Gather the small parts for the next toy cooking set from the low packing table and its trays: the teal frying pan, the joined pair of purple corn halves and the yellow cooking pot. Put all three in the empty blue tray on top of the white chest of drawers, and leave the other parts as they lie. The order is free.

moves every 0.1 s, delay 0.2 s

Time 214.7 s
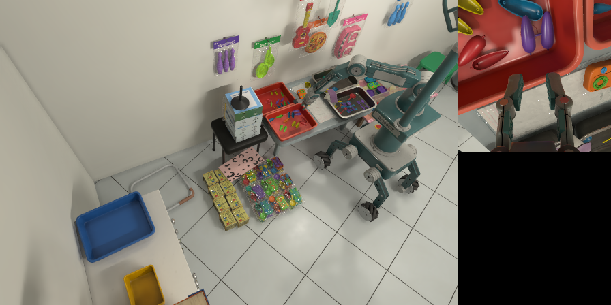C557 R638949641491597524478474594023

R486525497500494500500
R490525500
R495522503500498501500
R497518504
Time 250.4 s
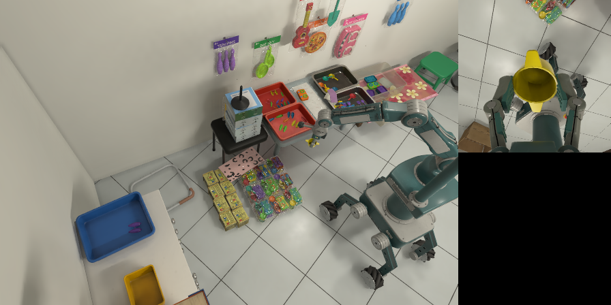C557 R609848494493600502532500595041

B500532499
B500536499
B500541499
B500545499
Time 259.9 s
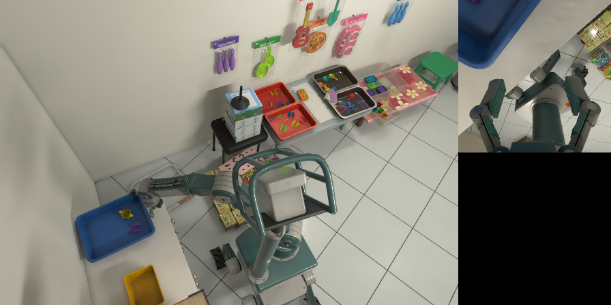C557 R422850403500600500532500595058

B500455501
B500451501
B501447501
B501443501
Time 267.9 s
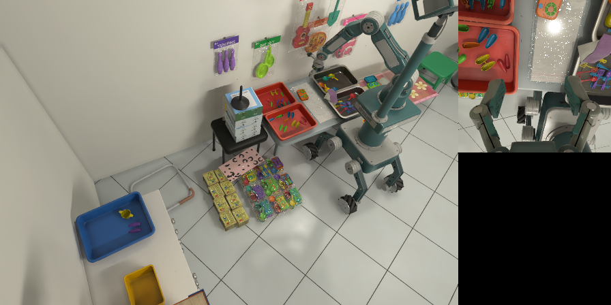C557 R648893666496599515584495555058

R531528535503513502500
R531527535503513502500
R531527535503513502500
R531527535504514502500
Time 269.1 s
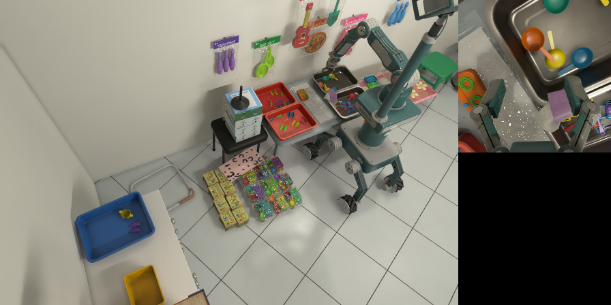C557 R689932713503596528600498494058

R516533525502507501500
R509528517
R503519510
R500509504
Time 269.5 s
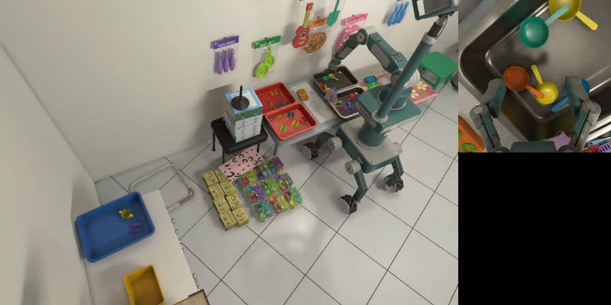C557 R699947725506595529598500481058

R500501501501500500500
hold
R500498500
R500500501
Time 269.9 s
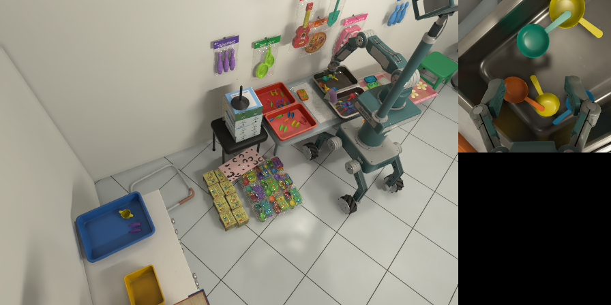C557 R699951726506595530598500481058

R501508505
R502518509500501500500
R502526514
R502530517501501500500
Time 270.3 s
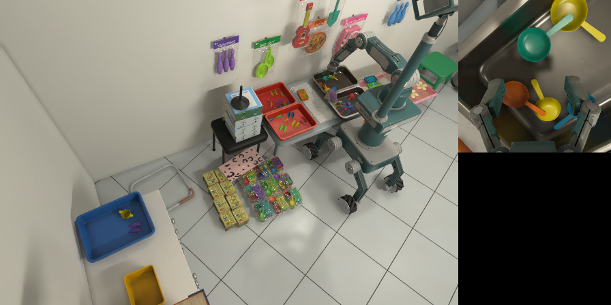C557 R699954728506595530598500481058

R503526513
R502520508
R501515506
R501511504
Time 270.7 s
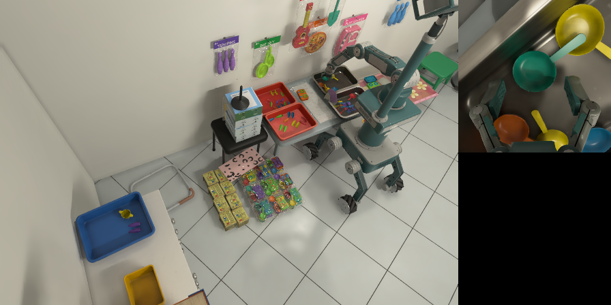C557 R700967734506595530598500479058

R501505502
hold
hold
R500498500
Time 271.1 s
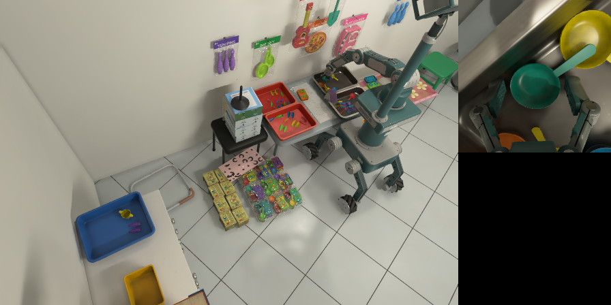C557 R700971736506595530598500479058

hold
R500498499500500500484
hold
hold
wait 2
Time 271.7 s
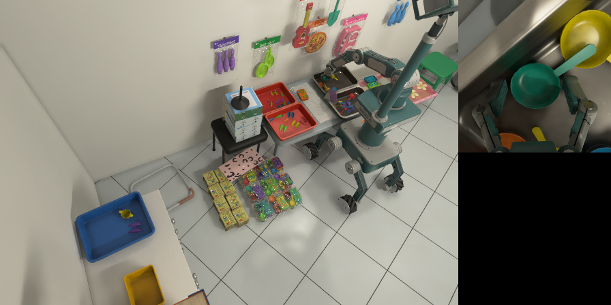C557 R700971736506595531598500479049

hold
R501499500500500500493
hold
hold
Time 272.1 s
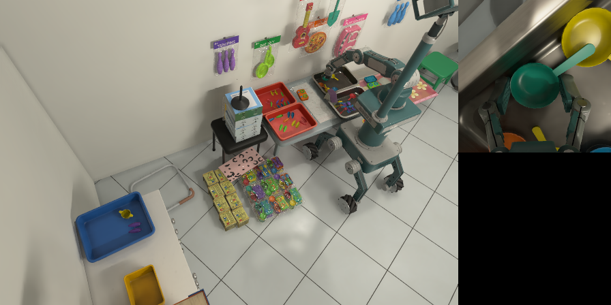C557 R700971736506595531598500480047

hold
hold
R500489496
R499477493
R497465490
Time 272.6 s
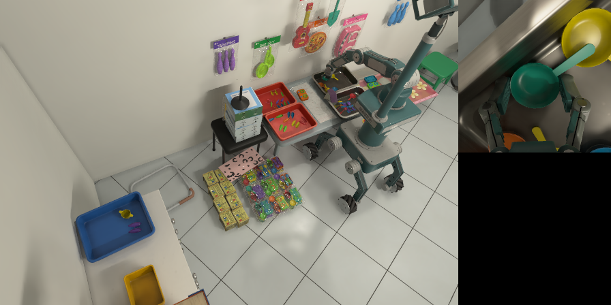C557 R700971736506595530598500479047

R497457486499500500504
R494452484499499500500
R490452481500498500500
R483457476500495500500
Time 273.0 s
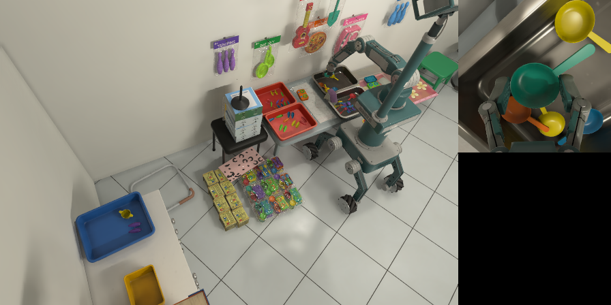C557 R699958732506595531598500480047

R476463472499491500500
R471469469499488500500
R467472468500487500500
R466473468500487500500
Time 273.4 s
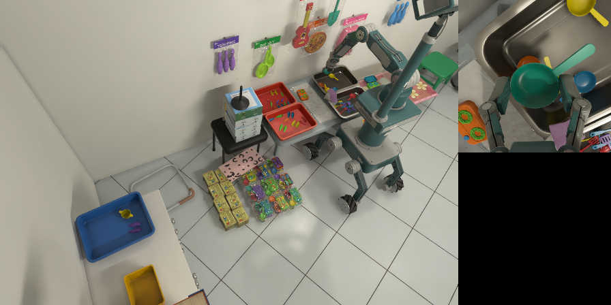C557 R690938720503595531600500490047

R467473468500487500500
R467473468500487500500
R467473468500487500500
R467473468499487500500
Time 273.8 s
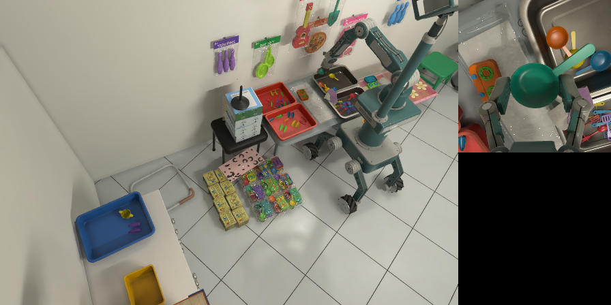C557 R677927708498595531600500508047

R467473468499487500500
R467474468500487500500
R467474468500487501500
R467473469500487501500
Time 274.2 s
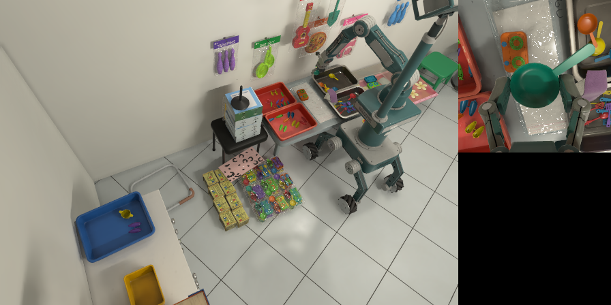C557 R659914692491595530596500530047

R468473469500487500500
R468474468500487500500
R468474468499487500500
R467473469499486500500
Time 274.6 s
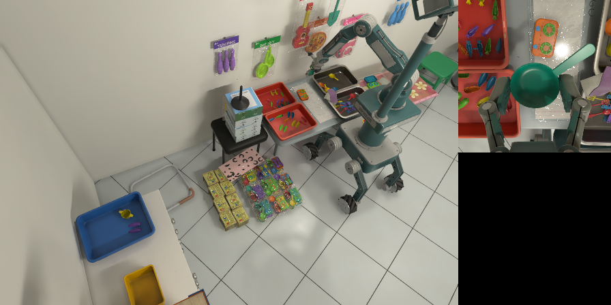C557 R644903678485595528588500548047

R467473469500486500500
R467473468500487500500
R467473468500487501500
R467473469500487501500
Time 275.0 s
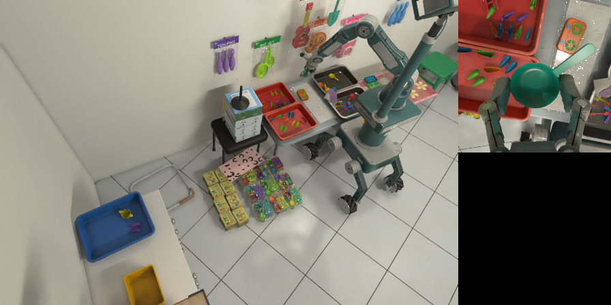C557 R629892664480595524576499565047

R468473469499487500500
R467472469499487500500
R467473469500487500500
R467473469500487500500
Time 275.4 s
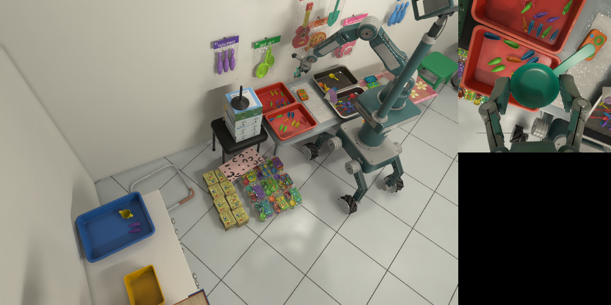C557 R614880650476595519561500579047

R467473468500487501500
R468473468500487501500
R468473469500487500500
R468473469500487500500
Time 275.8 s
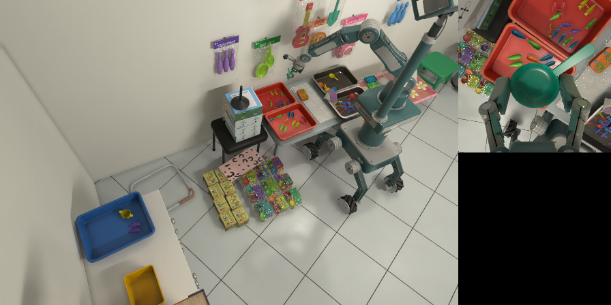C557 R599869636472595514544500590047

R468474469500487500500
R470475471499488501500
R473477474499489501500
R480482480500492500500
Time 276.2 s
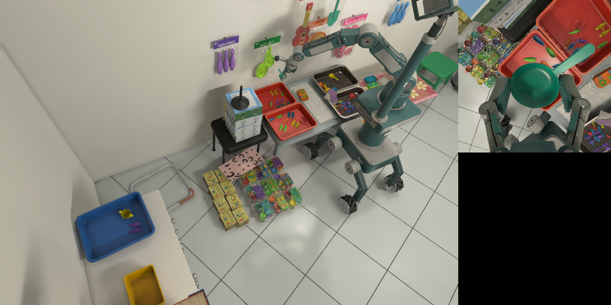C557 R584858623470595508526500597047

R487487486500495500500
R495493493500497501500
hold
R501498500
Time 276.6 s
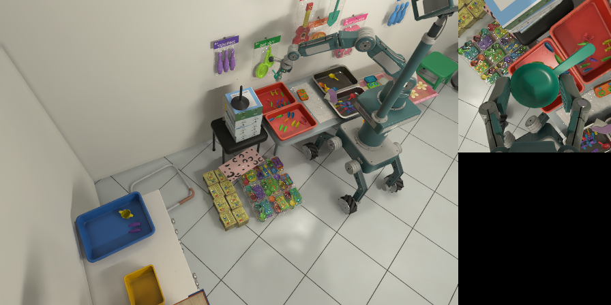C557 R576851615469595505515500599047

hold
hold
B497501500
B490503500
B481506500
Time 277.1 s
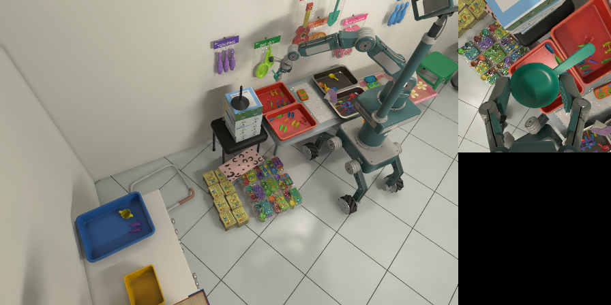C557 R576851615469595504514500599047

B473508500
B465510500
B459512499
B453514499
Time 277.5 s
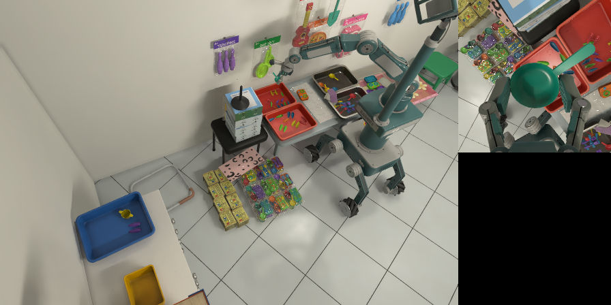C557 R577851607469595504514500599047

B449515500
B444516500
B440517500
B436518500
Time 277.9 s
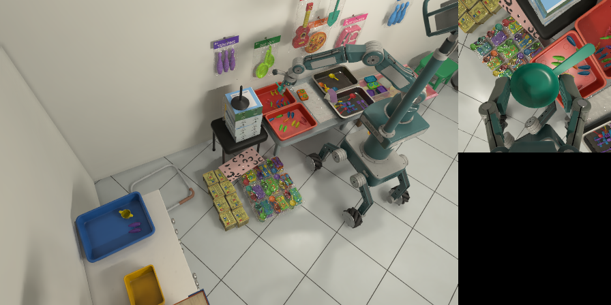C557 R580852587469595505515500599047

B435519500
B434520500
B434520500
B434519499
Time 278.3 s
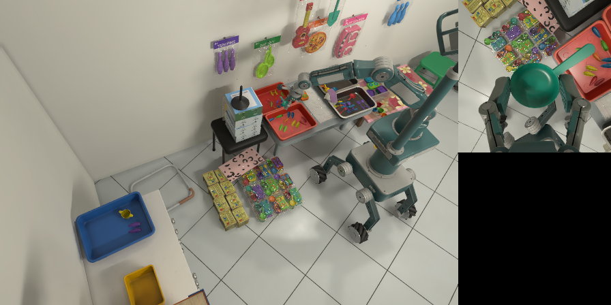C557 R584851558469595505515500599047

B436518499
B439517500
B442517500
B447516500
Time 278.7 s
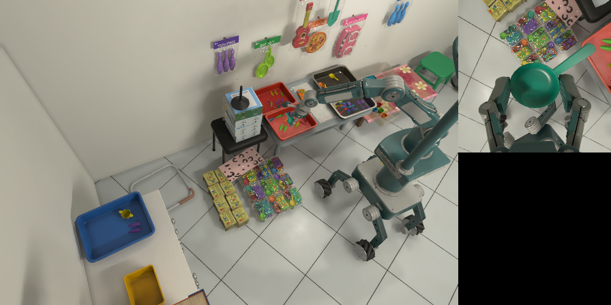C557 R588851528469595505515500599047

B452514500
B458512500
B464510500
B471509500
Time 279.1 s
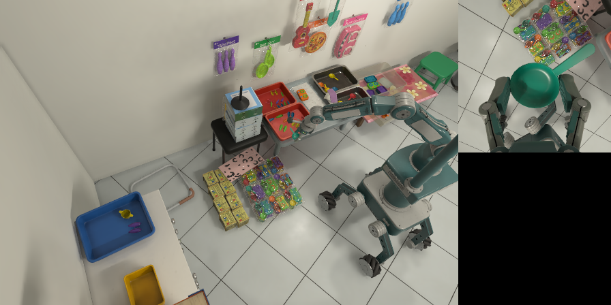C557 R592851503469595505515500599047

B478507500
B486504500
B494502500
B499502500
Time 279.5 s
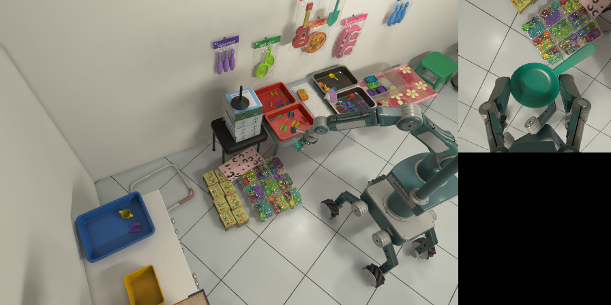C557 R594851489469595505515500599047

B501506500
B501511500
B500517500
B499522500
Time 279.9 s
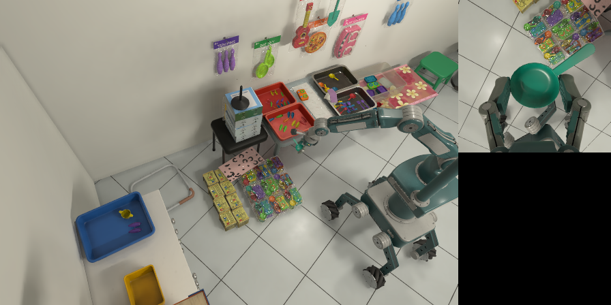C557 R593851488469595505515500599047

B500527500
B500531500
B500536500
B500540500
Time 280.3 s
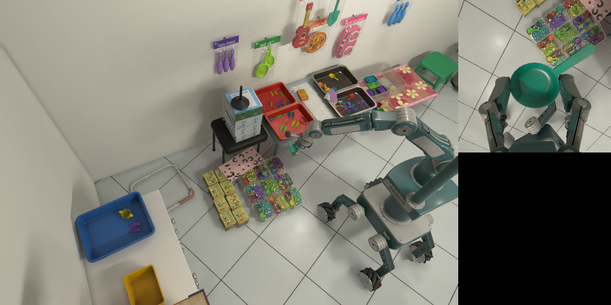C557 R585851484469595505515500599047

B500544500
B500548501
B500552501
B500555500
